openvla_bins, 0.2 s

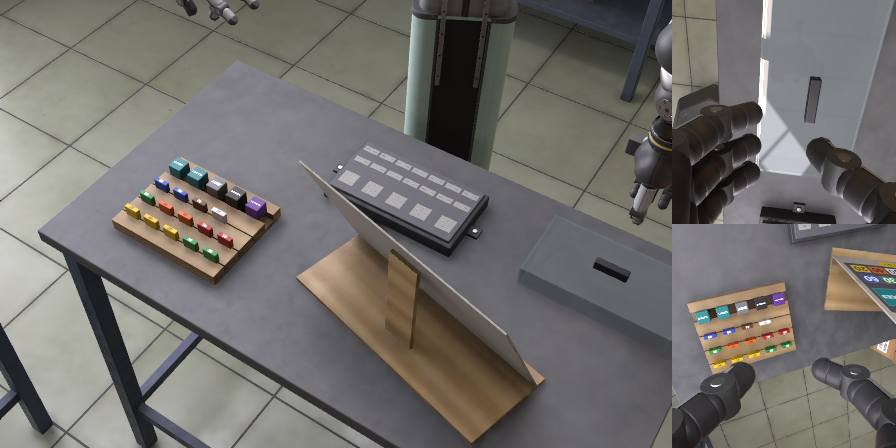R -209 -334 1344, 25 74 63, 73 28 -62, 37, tips 0 -29 145, 23 101 131, 0 26 146, -23 101 131. L 487 -29 1369, 5 61 79, -54 68 -49, 29, tips 0 24 145, 23 -23 147, 0 -23 147, -23 -23 147. Base. Camera 2075, -1 -66 -76

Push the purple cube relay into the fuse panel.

128 127 138 129 162 132 76 128 128 128 128 128 128 128 128 128 128 128 128 128 128 128 128 128 128 60 128 128 128 128 128 128 128 128 128 128 128 128 128 128 128
